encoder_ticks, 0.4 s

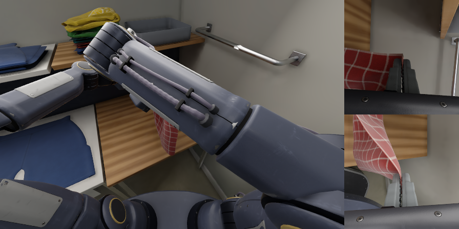R joints -87 30 -38 73 -27 99 14, 352 15 1111, 39 -37 -84, 42 -75 52, 2. L joints 31 8 39 96 40 31 8, 561 133 1104, 70 -63 -33, 15 -33 93, 2. Torso joints 369. Base. Head 0 47. Camera 51 1 1382, 68 0 -73, 0 -100 0
1054,2389,1616,2878,1735,3176,2205,2,2399,2142,2490,3139,2507,2395,2142,2,369,0,0,2048,2049,2584

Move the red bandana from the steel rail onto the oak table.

1091,2382,1635,2845,1804,3171,2189,2,2231,2136,2384,3083,2110,2407,2510,2,369,0,0,2048,2049,2584
